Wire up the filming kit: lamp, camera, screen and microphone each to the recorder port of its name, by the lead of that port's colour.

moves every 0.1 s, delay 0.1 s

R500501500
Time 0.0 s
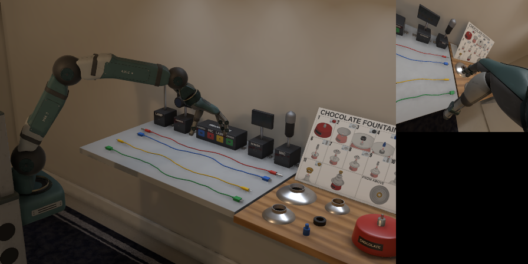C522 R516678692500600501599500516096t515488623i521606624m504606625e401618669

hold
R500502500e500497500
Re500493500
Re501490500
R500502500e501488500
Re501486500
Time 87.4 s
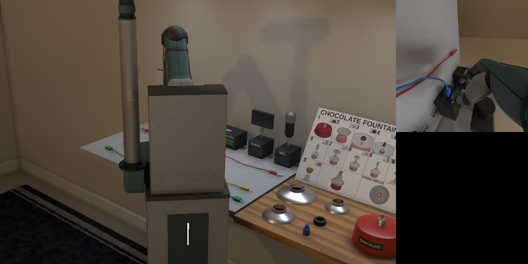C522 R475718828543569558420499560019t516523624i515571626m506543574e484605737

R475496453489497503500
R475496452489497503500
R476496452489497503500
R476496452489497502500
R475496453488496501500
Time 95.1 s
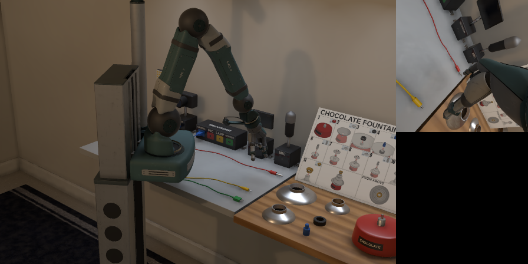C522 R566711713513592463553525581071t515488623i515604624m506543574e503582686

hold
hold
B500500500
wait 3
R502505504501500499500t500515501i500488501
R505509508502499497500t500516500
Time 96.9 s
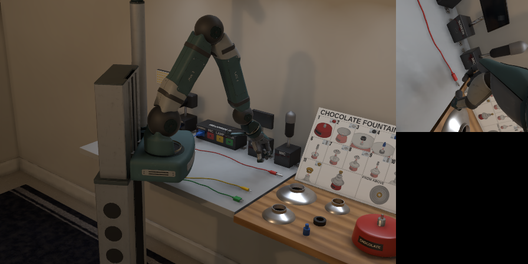C522 R574722723526592472553511584015t517526607i517568608m506543574e515589695

R506512511503499496500t500501500i500498500m500500501
R507512510503499496500t500502501m500500501
R507512510503499497500t500503500i500497500m500500501
R507512511503499497500t501509496i502490496m500500497
R507512511503499496500t501501500i500501500m500501500
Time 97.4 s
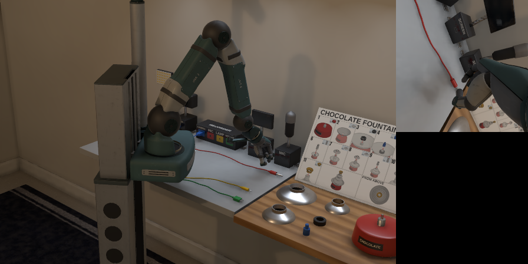C522 R578727729532592476552504585010t517529606i518563607m506543574e522594700

R506512510503499496500m500500501
R506511510503500497500t500496502
R505510509503500497500
R503507505
hold
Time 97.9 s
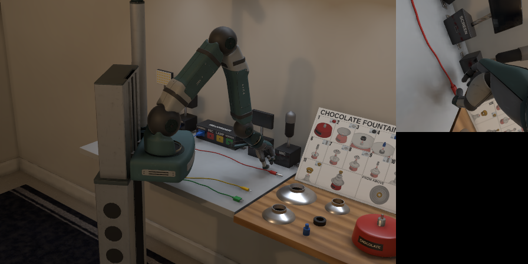C522 R581732734538591481551497586011t518529606i518565607m506543574e528600704

hold
hold
R504506498500501500500
R507510497
R507514496500501500500
R504514497500501500500
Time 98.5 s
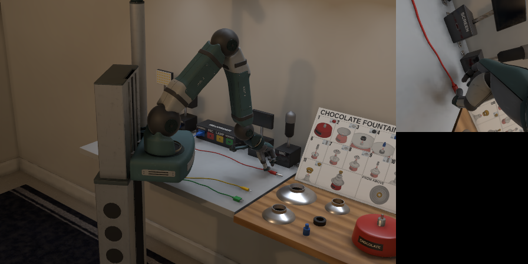C522 R582734734538591481552496585011t518528606i518566607m506543574e530602705

R502514498
R502512499
hold
R500503499
hold
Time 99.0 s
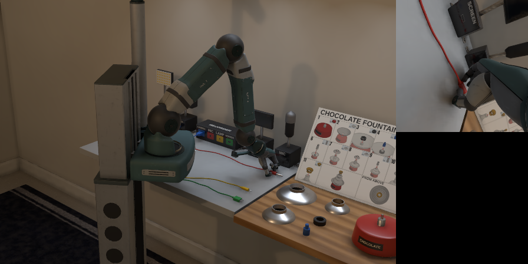C522 R584740733538591480553497585011t517529606i518566607m506543574e534607707

hold
Rt500504501i500496501
hold
Ri500495500
Rt501502500i501495500
Ri501495500
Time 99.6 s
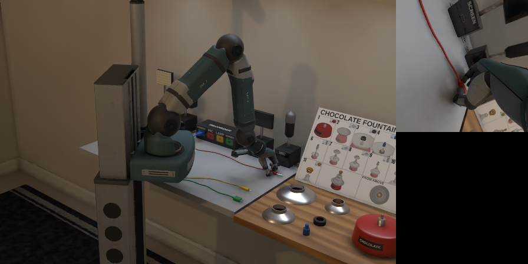C522 R584740733538591480553496585005t517532606i518561608m506543574e534607707

Rt501498500i501495500
Rt500500499i500499499
Rt500503498i500498498m500500497
Rt501506497i501496497
Rm500500497
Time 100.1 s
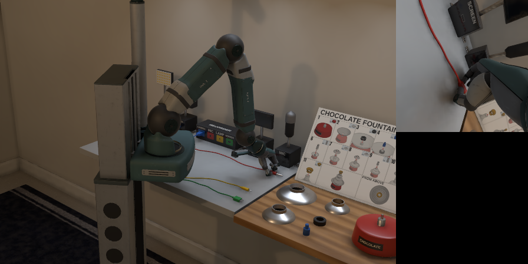C522 R584740733538591480553496585003t517533605i518558607m507543572e534607707

Rt500503499i500496499m500500497
Rt500502500i500497500m500500497
Rt500503499i500496499m500500497
Rm500500497
Rt501504498i501495498m500500497
R500497500t501508496i502491496m500500497
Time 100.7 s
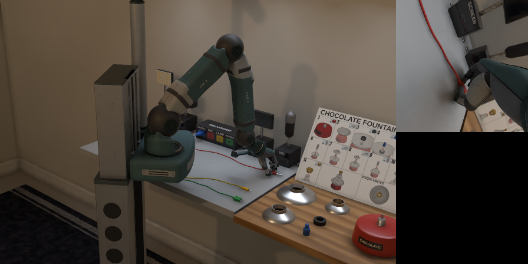C522 R584740733538591480553497585002t518534606i518558607m507543567e534607707

R500489500t501512494i502488493m500501498
R500480500498498500500t501511494i502489494m500501498
R500474501495494499500t501508496i502492496m500501498
R500475502491490499500t500506497i501494497
R500480502489488499500
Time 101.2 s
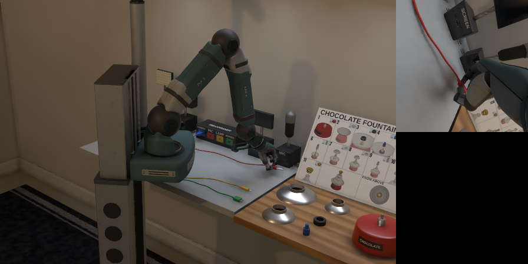C522 R584732733539590479550499587002t518534606i519558607m507545563e529601704

R500486502487486499500
R500490502487486499500
R500492502488485499500
R499494502488485499500
R499495502488485499500
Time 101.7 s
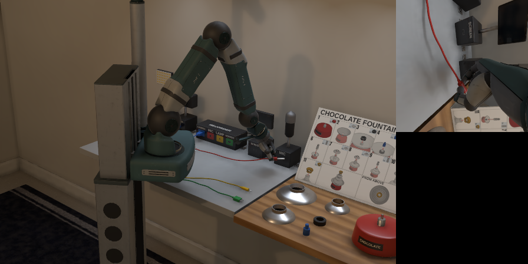C522 R584724733547583470528518594002t517534606i518558608m507545563e522595702

R499496502488485499500
R499497501489485500500
R499498501489485500500
R499498501489484500500
R500499501489484499500
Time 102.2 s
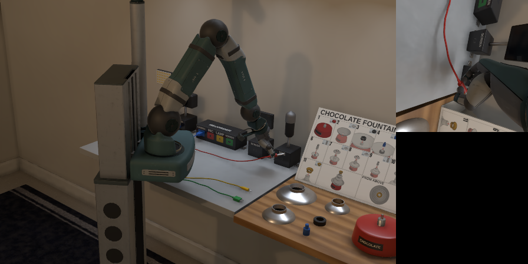C522 R584722734556576468503537593002t517534606i518558608m507545563e520594701

R500500501490484499500
R499502501490484500500
R499502501490484500500
R499503501490484500500
R500503501490484500500
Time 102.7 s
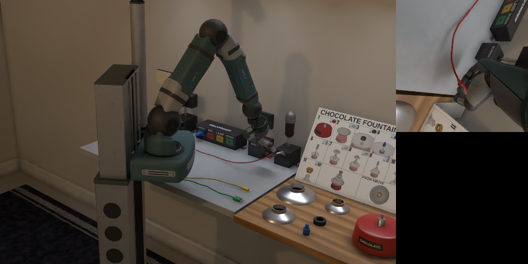C522 R584721735566569472478554581002t517534606i518558608m507545563e519594702

R499505501490483501500
R499506500490483501500
R500507500491483501500
R500508500492483501500
R500510500492483501500
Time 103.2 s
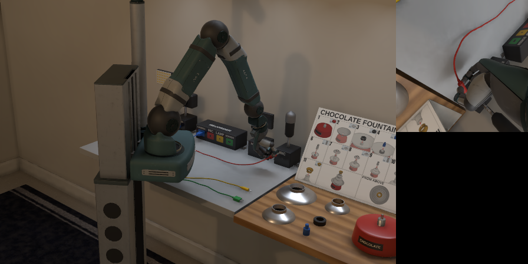C522 R584723736573566481456566561002t517534606i518558608m507545563e521595704

R501514501492483501500
R503518503493484501500
R505519507495488501500
R508516510497493501500
R508511509
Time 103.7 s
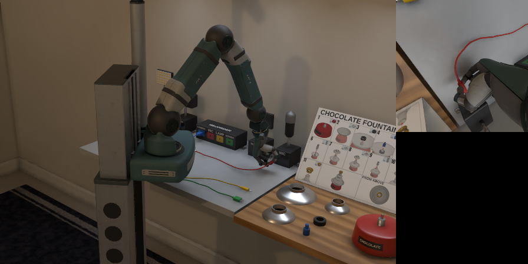C522 R585730738575565493441572538002t517534606i518558608m507545563e525600708

R504505505
hold
hold
hold
R501501503500501500500
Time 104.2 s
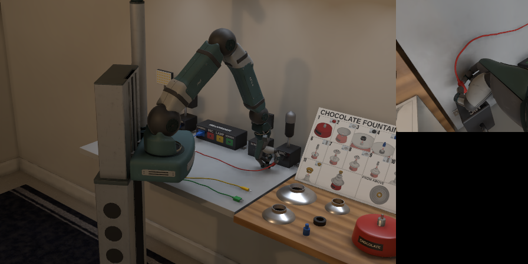C522 R587732740575566494440572536002t517534606i518558608m507545563e528603709

R503501505501503501500
R504501506500503502500
R504501506500502501500
R504501505
R503501504
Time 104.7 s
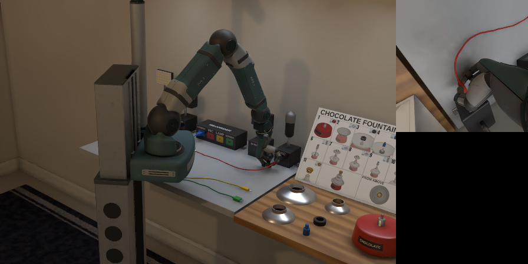C522 R588732742574567492440571538002t517534606i518558608m507545563e528604711

R502501503
hold
R500501500
hold
hold
hold
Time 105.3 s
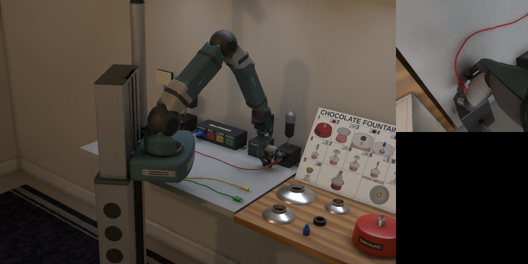C522 R589732743574567492440571538002t517534606i518558608m507545563e528604711

R502501502t501509496i502490495
R503501504t501511495i502489494
R504501506i502488494
R504500506
R505500506
R505500506500499500500t501514493i503486492
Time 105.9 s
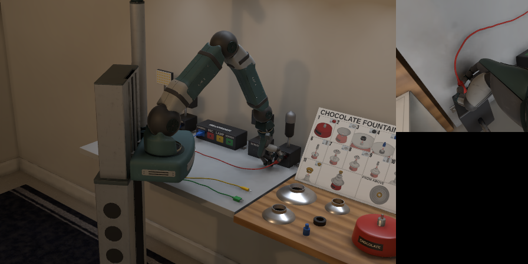C522 R590732745574567492440570538002t518534606i518557608m507545563e529605712

Rt501516491i504484490
R503501502t501519489i504482488
Rt501521487i504480486
Rt502523486i505479484
R502500502t502524485i505478483
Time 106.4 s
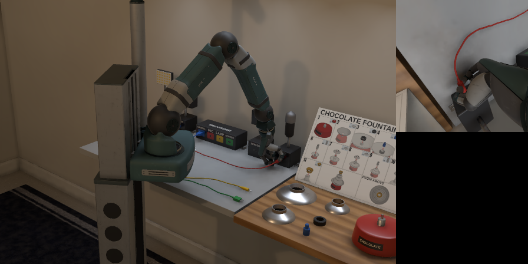C522 R591732746574567493440570537002t519534606i519557608m507545563e529606712

R503500503
R505500505
R506500507
R507499508
R508499508
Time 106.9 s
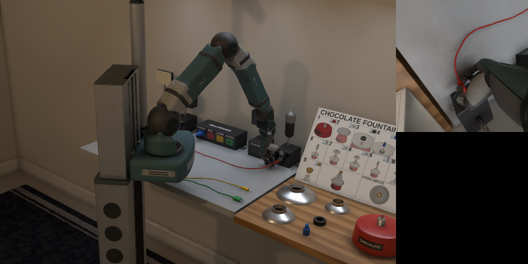C522 R592733747573567492439570537001t520535606i519557608m507545563e530606713

R509498509
hold
hold
hold
R510498508
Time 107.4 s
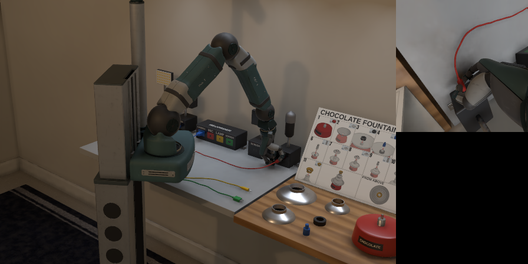C522 R592733748573568492439570537000t522536605i519558608m507545563e530607713

R511498510
R510498509
hold
hold
R506498505
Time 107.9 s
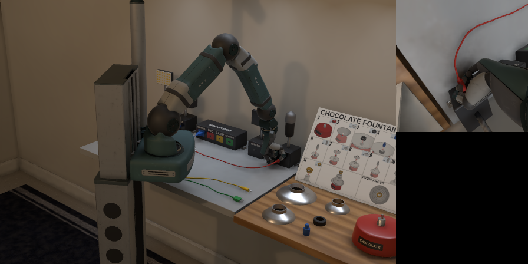C522 R594732749573568493439570537000t522536605i519558608m507545563e530608714

hold
R503498502
R500498498
R499498498
hold
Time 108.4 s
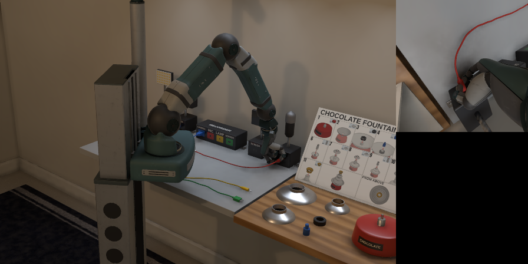C522 R594732749574567493439570537000t521536606i518558608m507545563e530607713

hold
Rt500517489i504481487
R499499499t500506497i501493497
Rt500499500i500501500
Rt500497500i500502500
R500500499t500494500i500503499
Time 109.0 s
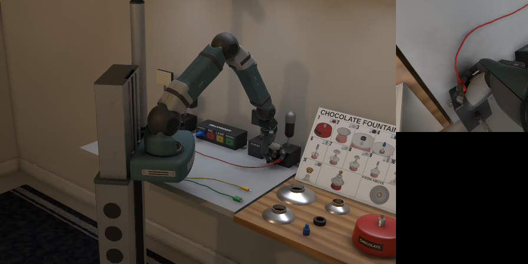C522 R594732749574567493440571538002t521536606i518561610m507545563e530607713

Rt498489501i499508498m500499505
Rt498492501i499508498m500498507
Rt497496500m500499508
Ri500501500m500500506
R499501500i500498500m500501504
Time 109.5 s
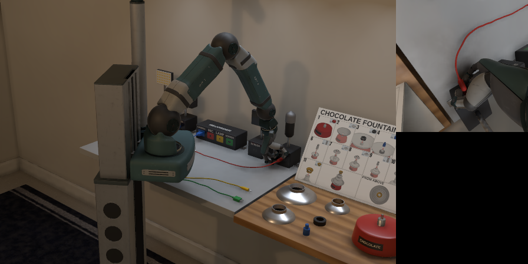C522 R594732749574567493440570538015t518526606i517570608m507543571e530607713

R498499500
R495493501500499500500
R491487501500498500500m500500501
R487481502
R485478503
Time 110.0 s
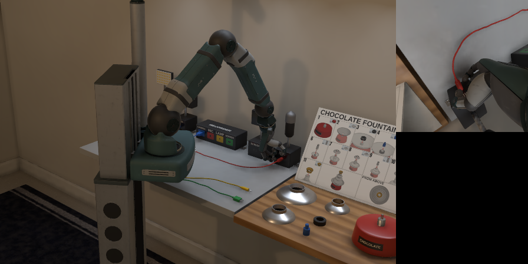C522 R591728749574567494439571536015t517526606i517568608m507544574e528604712

R482477508503504500500
R479478514505510501500
R477482520507514502500
R476487522508516502500
R476490522509516502500
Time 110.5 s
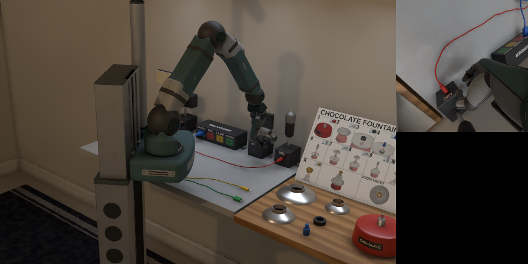C522 R581717755572569489444566550015t517526606i517568608m507544574e518596710

R476492522509516503500
R476493522509516503500
R477494522510517504500
R477494522510516504500
R477494521510516504500
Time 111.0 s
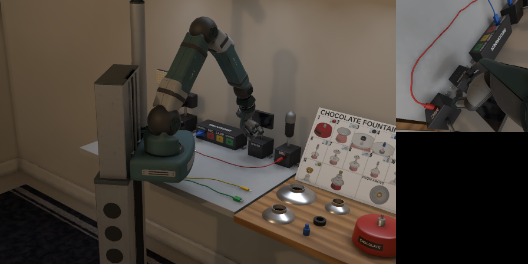C522 R569713765563575481460553574015t517526606i517568608m507544574e511593711

R477495521510515505500
R477496520509515506500
R477497521509515506500
R478497520510516506500
R478498520510515506500
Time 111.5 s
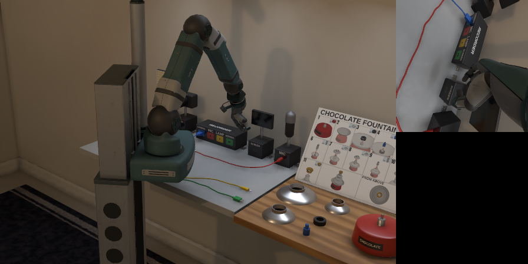C522 R557710776550584478478536591015t517526606i517568608m507544574e506592712

R478498520510515507500
R478499519509515507500
R479499519510515508500
R479501518510514508500
R479502518510514508500
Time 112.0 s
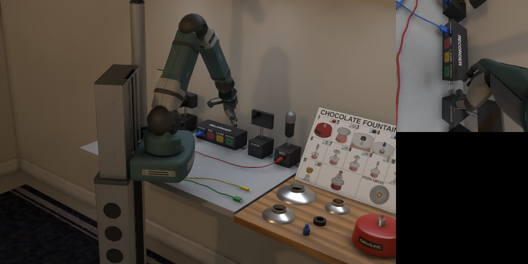C522 R546709785533593482500518598015t517526606i517568608m507544574e502591714

R480503517509513508500
R481504516508512508500
R485505512506509506500
R490504509504506504500
R495502504503503502500
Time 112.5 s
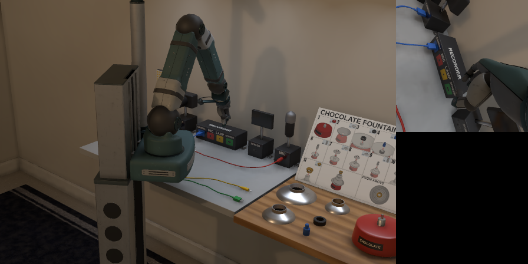C522 R537711793518598490519507598015t517526606i517568608m507544574e500592717

hold
R499501500
hold
hold
B495500498
B485500494
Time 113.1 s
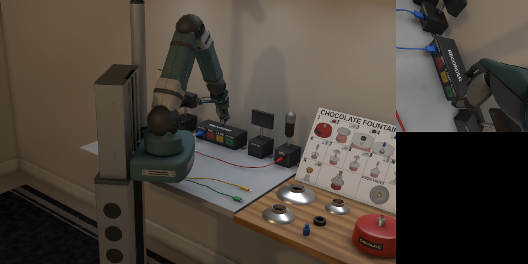C522 R536711794517598491520505598015t517526606i517568608m507544574e499592717

B473500488
B463501483
B453501479
B445501477
B438501475
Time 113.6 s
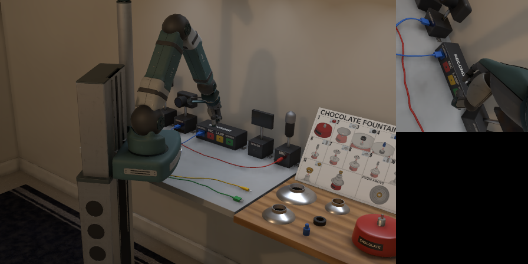C522 R525711792516598491525505597015t517526606i517568608m507544574e487592717

B433502471
R501501499 B430502469
B429502470
B429502471
B431502471
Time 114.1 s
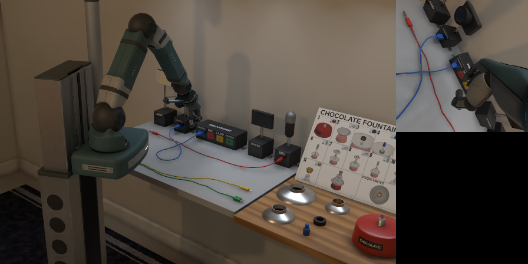C522 R502711790516598489535505593015t517526606i517568608m507544574e457592720

B434502472
B441501475
B448501478
B457501482
R500501500500500501500 B466501485
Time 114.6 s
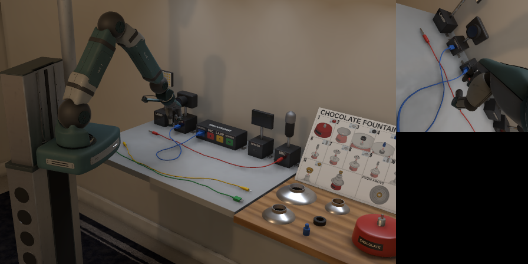C522 R482711791515598487544505590015t517526606i517568608m507544574e429592725

B477500491
B489500496
hold
hold
hold
